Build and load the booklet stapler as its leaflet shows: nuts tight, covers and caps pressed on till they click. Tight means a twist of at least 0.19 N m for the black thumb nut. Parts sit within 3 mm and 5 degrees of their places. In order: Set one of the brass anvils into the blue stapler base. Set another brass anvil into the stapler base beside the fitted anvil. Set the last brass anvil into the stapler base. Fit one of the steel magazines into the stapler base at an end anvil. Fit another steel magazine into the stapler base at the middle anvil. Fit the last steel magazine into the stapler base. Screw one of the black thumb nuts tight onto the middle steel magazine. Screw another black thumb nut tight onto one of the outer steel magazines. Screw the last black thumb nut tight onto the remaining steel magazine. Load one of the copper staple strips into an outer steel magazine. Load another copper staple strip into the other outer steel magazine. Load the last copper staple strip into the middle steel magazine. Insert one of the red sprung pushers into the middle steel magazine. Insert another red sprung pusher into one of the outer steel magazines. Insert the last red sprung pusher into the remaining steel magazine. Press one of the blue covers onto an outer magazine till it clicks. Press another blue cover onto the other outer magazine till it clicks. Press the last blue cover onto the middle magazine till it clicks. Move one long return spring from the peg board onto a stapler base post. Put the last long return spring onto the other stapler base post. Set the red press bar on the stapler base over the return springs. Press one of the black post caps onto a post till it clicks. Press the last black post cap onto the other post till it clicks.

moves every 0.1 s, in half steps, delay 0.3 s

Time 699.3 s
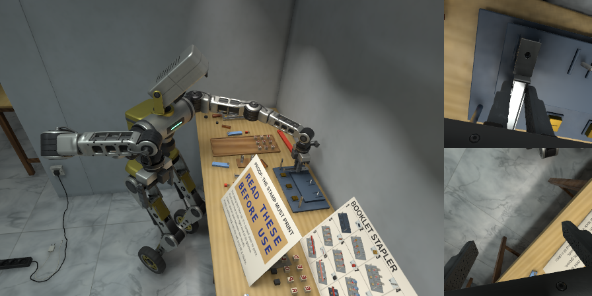C538 R455672405500600500553500585110e383627412 L608737510500600500518500402019e547674548

L500502500
L500510500
L500516500
L500516500
L500512500
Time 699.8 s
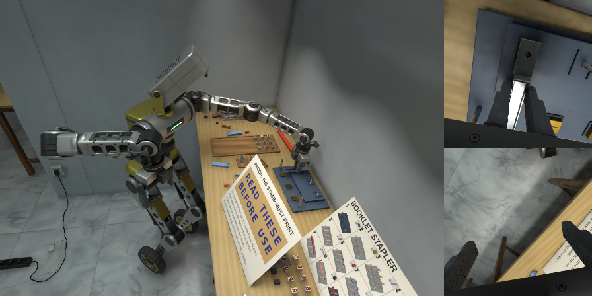C538 R455672405500600500553500585110e383627412 L608738510500600500517500402019e547674548

L500510500
L500510500
hold
hold
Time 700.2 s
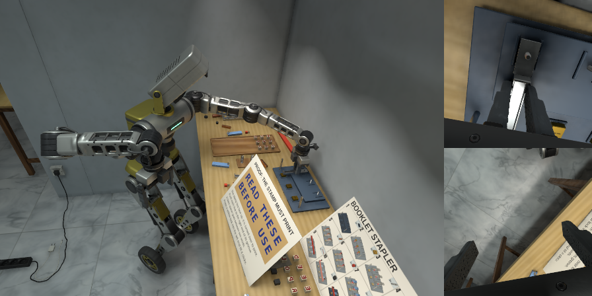C538 R455672405500600500553500585110e383627412 L608742510500600500517500402019e546676547

L500502498500500500510
hold
hold
hold
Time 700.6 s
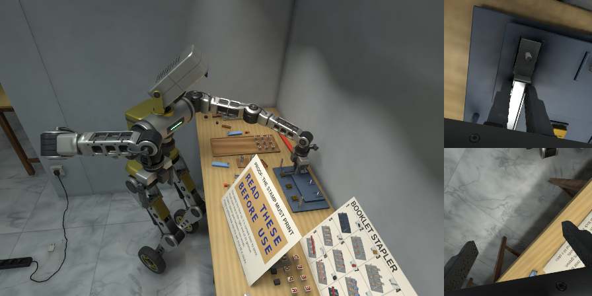C538 R455672405500600500553500585110e383627412 L608742510500600500517500402019e546676547

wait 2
L500490502
L500478502
L500462500500498500500e504476508
L496454500500494500514e506468512
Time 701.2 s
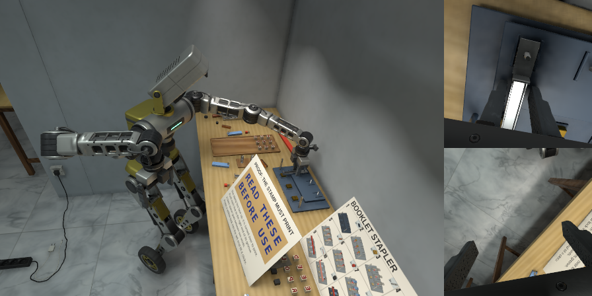C538 R455672405500600500553500585110e383627412 L607743510500600500517500402029e546677546

Re500500500 L490452500500484500500e503466522
L482456499500472500500
L470464499500462502500
L460466497500456502500
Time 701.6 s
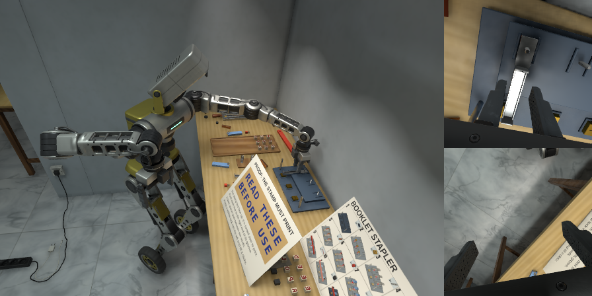C538 R455672405500600500553500585110e383626412 L607734510500600500521500402042e547672549

L450474499500444500500
L442478498500434500500
L440482496500428502500e497478540
L440488496500424502500
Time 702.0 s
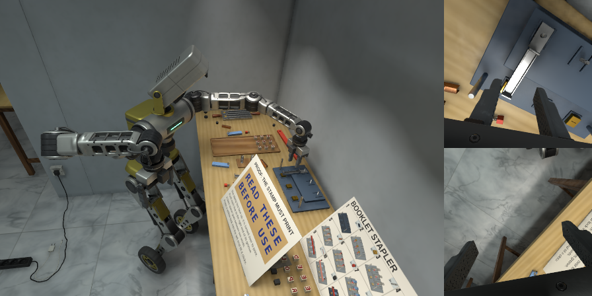C538 R455672405500600500553500585110e383627413 L600726509500600500550500413043e548666558

L440492496500424502500
L442496498500424502500
L444498496500424500500
L444498496500424500500e495486518
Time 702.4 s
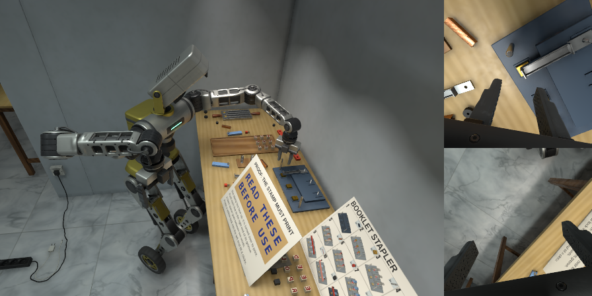C538 R455672405500600500553500585110e383627412 L586722509500600500588500452043e547661568

L444498496500424502500
L444500498500422502500
L444502498500422502500
L444504496500424500500e496490512
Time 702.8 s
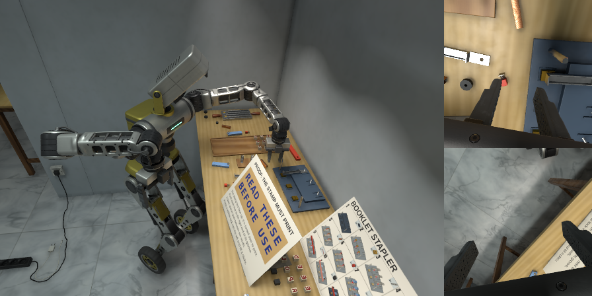C538 R455672405500600500553500585110e383627412 L574722508501600500600499508043e546659574

L442506496500424500500
L440506496500424502500
L438510496500424502500
L438514496500426500500
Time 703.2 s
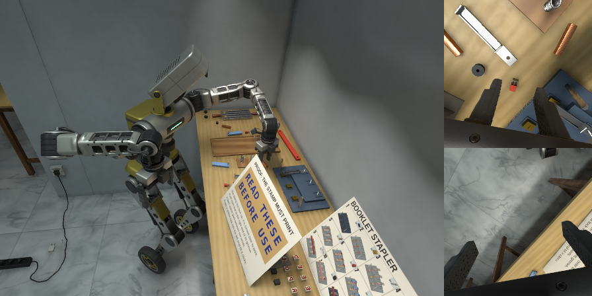C538 R455672405500600500553500585110e383627412 L561722508501600500579499562043e545658577

L440522498500434500500e500498498
L448526498500444502500e500496494
L460530497500454502500e502504490
L470534497500464500500
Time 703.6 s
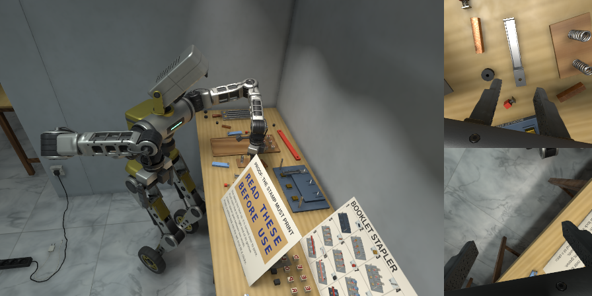C538 R455672405500600500553500585110e383627412 L548725507501600500533500594043e545657578

L482530499500478500500
L492522500500490500500
L498512500
L500504500
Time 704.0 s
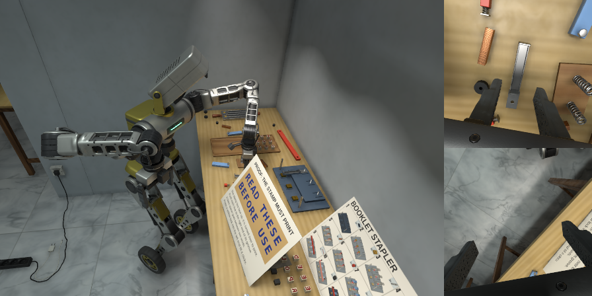C538 R455672405500600500553500585110e383627413 L539732506500600501502499600043e545658576

hold
hold
L508508502500500500493
L518516503
L526532501498500502497
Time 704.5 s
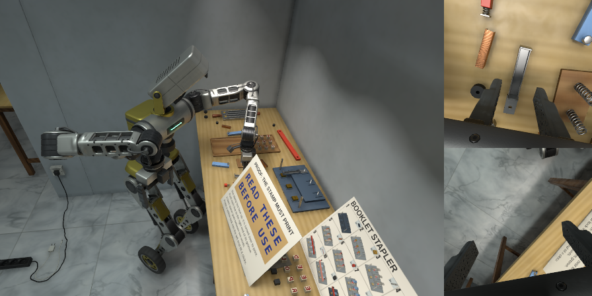C538 R455672405500600500553500585110e383627413 L539734506500600501500499600043e545659575

L530544501
L522550503500500500500
L508546500
L502536498
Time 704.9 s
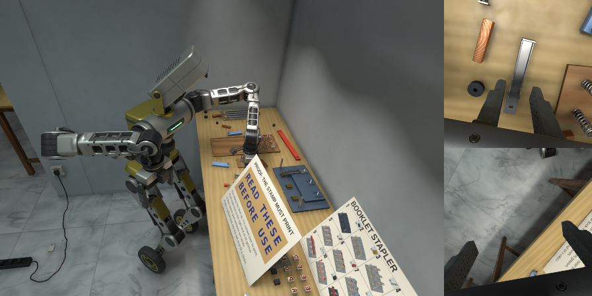C538 R455672405500600500553500585110e383627413 L543739507499600500500500600032e546662575

L500524500
L500512500
hold
hold
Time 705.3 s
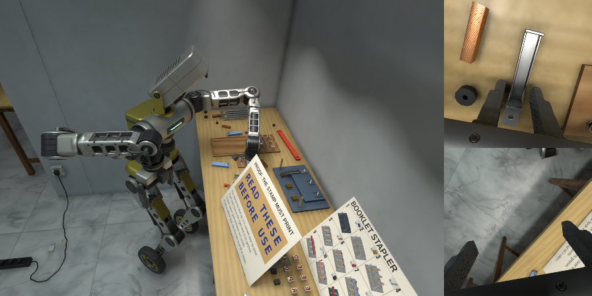C538 R455672405500600500553500585110e383627413 L545748507499600500500500600032e546666574

L500498500500500500493
hold
L500500500500500500493
hold
L500500500500500500493
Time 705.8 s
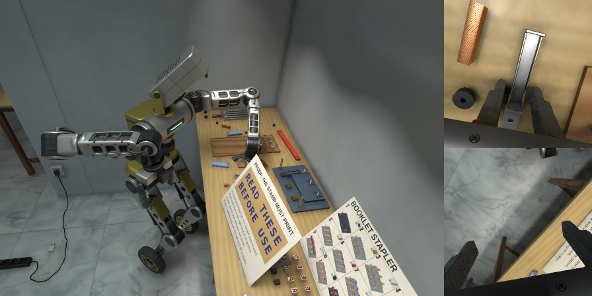C538 R455672405500600500553500585110e383627413 L545749507500600500500500600026e546667574

hold
hold
L500500500500500500504
hold
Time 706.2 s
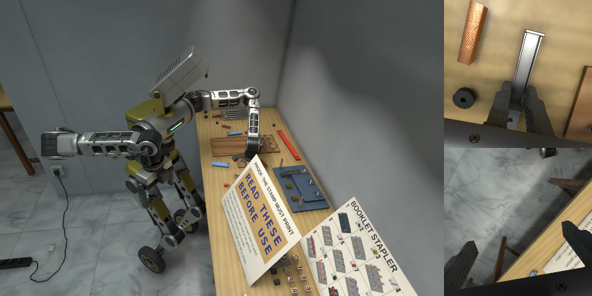C538 R455672405500600500553500585110e383627413 L545749507500600500500500600019e546667574

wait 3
L500492500
L500480500
L500460500e498476506
L500442500
L500424500
L500410500
L502402500
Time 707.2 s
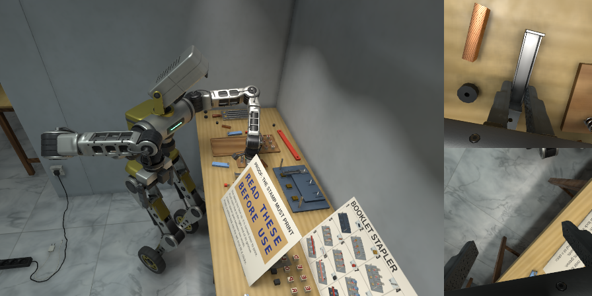C538 R455672405500600500553500585110e383627413 L545745507500600500500500600019e546665575

L500400500e490456510
L500400500e488454508
L500398500
L500400500
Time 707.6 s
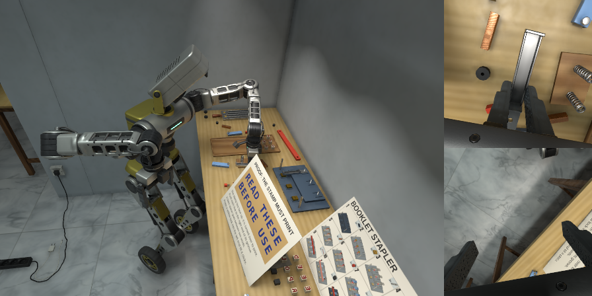C538 R455672405500600500553500585110e383627412 L545726507500600500500500600019e545657578

L502400500
L500400500
L500400500e486456492
L500400498
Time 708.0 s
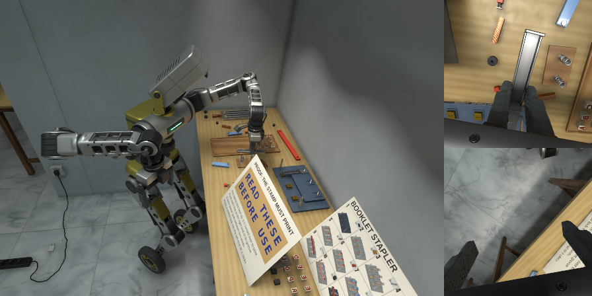C538 R455672405500600500553500585110e383627413 L545703507500600500500500600019e542648579

L500404500
L500418500
L500434500
L502454500
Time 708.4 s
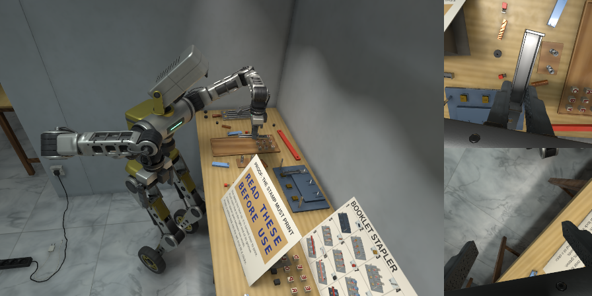C538 R455672405500600500553500585110e383627413 L545681507500600500500500600019e539639577

L500472500
L500488500
L500496500
hold
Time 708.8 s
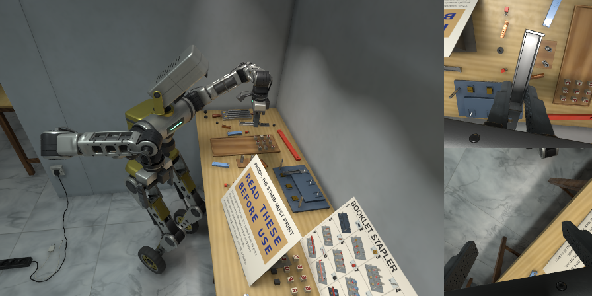C538 R455672405500600500553500585110e383627413 L545666507499600500500500600019e537634575

hold
B500500497
B500500487
B500500472
R498500498 L500500498 B500500458
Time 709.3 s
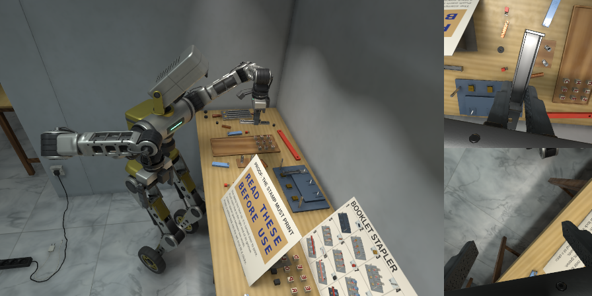C538 R455672405500600500553500585110e383627413 L545664507500600500500500600019e537634574

B500500447
R498500500 L500500498 B500500438
B500500432
R498500500 L498498498 B500500429
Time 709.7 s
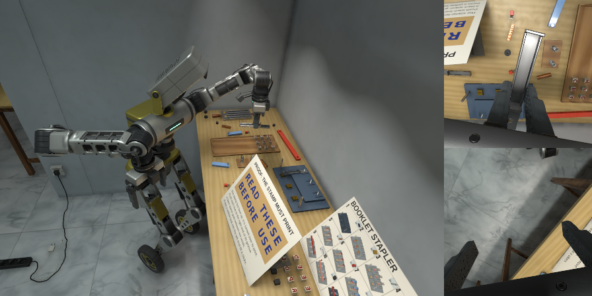C538 R446672404500600500560500580110e375627417 L544664498499600500508500600019e541634566

B500500429
B500500432
B500500438
B500500448
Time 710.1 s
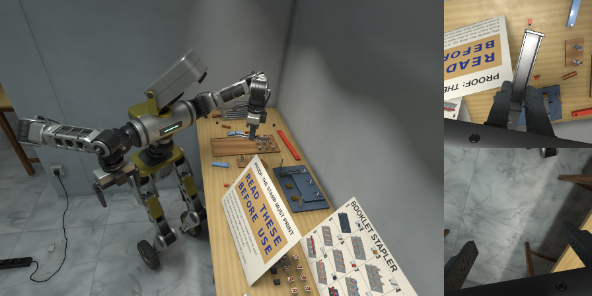C538 R422672404500600500575500567110e355627431 L537664476499600500528500596019e548634543

B500500459
L501500502 B500500472
R502500499 B500500487
R504500500 L504500503
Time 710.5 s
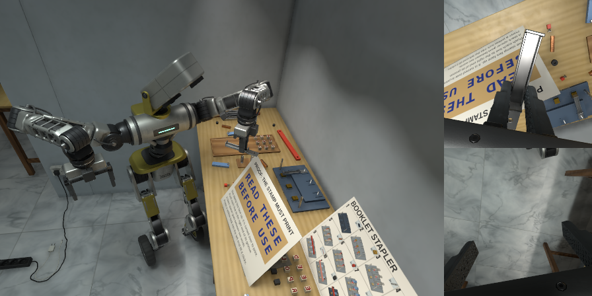C538 R399672408500600500586500551110e340627447 L527664456500600500546500589019e550633520

hold
hold
hold
L504490503
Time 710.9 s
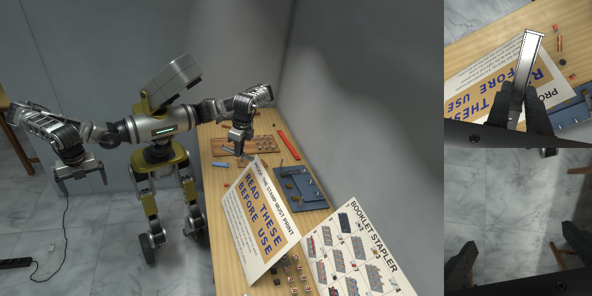C538 R394672410500600500589500546110e336627452 L524664452500600500550500586019e550634514

L513482507500498500500e495486512
L531478515500496500500e495478528
L551478522500496500500e499482539
L574482531500492500500e503490548
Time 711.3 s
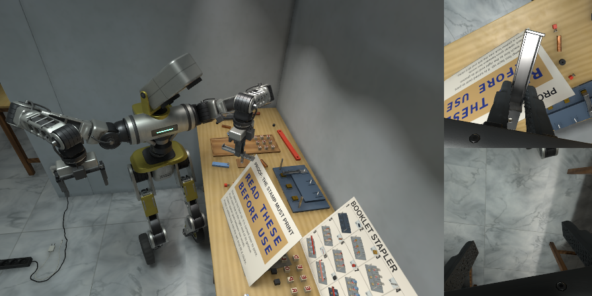C538 R394672410500600500588500547110e336627452 L524664452500600500550500587019e550634515

L590488540500490500500e506496553
L601490548500488500500e507500555
L609494550499486498500e511510549
L613498548501486497500e514518538
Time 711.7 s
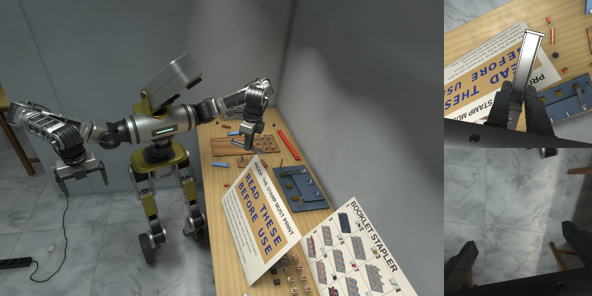C538 R394672410500600500589500547110e336627452 L535659457499600500546500589019e550630523

L613500548502484499500e513520527
L610500547502482499500e510518518
L605500547501482497500e507514512
L593502541499486498500e505508504
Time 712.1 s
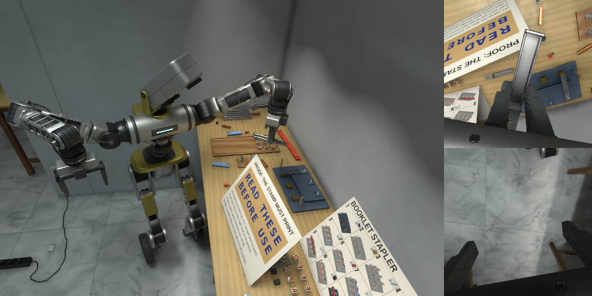C538 R394672410500600500589500547110e336627452 L559658468499600500537500593019e553632533

L578504535500488500500e502504499
L568508529502488499500e502504495
L562514526501488497500e503506494
L556522524501490497500e504510495
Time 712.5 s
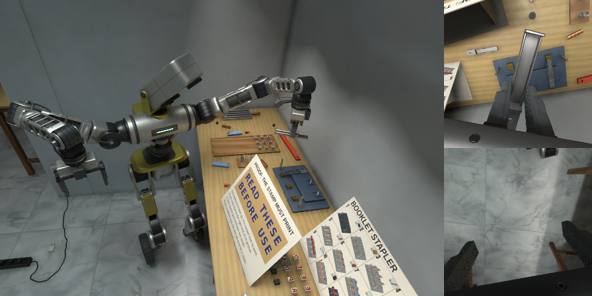C538 R394672410500600500589500547110e336627452 L581658478499600500526501597019e554635536

L554526523502490499500e505514493
L547532520500490500500
L541538517499490498500
L536544517499490498500
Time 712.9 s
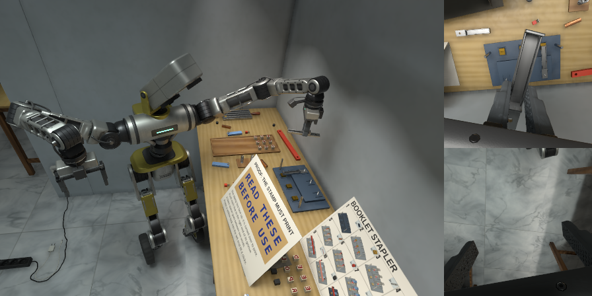C538 R394672410500600500589500547110e336627452 L595662484499600500517500598019e555637535

L532546512500490500500
L526552511500490500500
L521560509500492500500
L515566508500492500500
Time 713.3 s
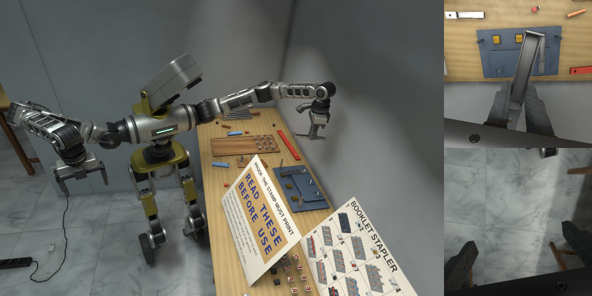C538 R394672410500600500589500547110e336627452 L605670488500600500510500600019e557641535

L511568503500490500500
L505576502500488500500
L501584502500488500500e505528522
L501600502500488500500e503534523
